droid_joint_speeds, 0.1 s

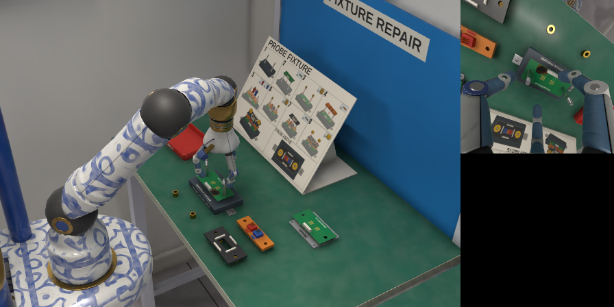R joints 33 38 70 108 -39 64 -46, 459 135 94, -2 0 -100, -14 99 1, 78, tips 0 -47 147, 41 23 147, -41 24 147. Torso joints 498. Base. Camera -8 -1093 1131, 30 75 -60, 93 -37 0

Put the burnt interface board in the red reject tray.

[-0.18, 0.16, -0.27, 0.13, -0.22, -0.28, 0.15, 0.45, 0.000, 0.000, 0.000, 0.000, 0.000, 0.000, 0.000, 0.000, 0.000, 0.000, 0.000, 0.000, 0.00]
